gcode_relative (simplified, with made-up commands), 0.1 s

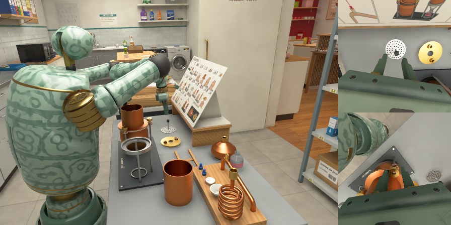R 337 74 173, 0 0 -100, 73 68 0, 33. L 608 98 120, 12 -8 -99, -57 -82 0, 40. Base. Camera -23 -925 582, 50 79 -36, 84 -54 -3

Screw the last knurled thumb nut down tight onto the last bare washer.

T1 G91 G1 X0.8 Y0.1 Z0.5 A-0.1 B-0.2 C-1.9 S24.5
